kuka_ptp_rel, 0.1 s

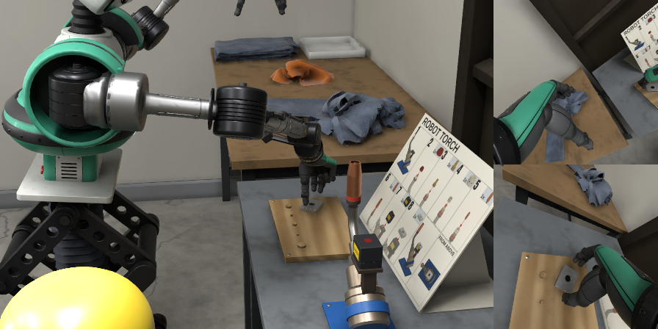R joints 90 8 -113 71 90 -29 5, 528 115 57, -1 0 -100, 50 87 -1, 67, tips 15 6 124, 23 88 126, 6 87 126, -10 41 66, -21 39 59. L joints 66 74 -13 107 79 -105 20, 433 401 463, 0 0 -100, -100 0 0, 96, tips 15 12 123, 21 -106 124, 4 -106 125, -13 -107 122, -28 -104 102. Torso joints 268. Base. Camera 243 -1446 777, 7 92 -38, 100 -9 -2

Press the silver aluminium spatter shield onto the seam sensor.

R: PTP_REL {A1 -0.81, A2 -0.29, A3 0.13, A4 -0.98, A5 0.14, A6 0.20, A7 -0.82}
R: GRIP(67.3)
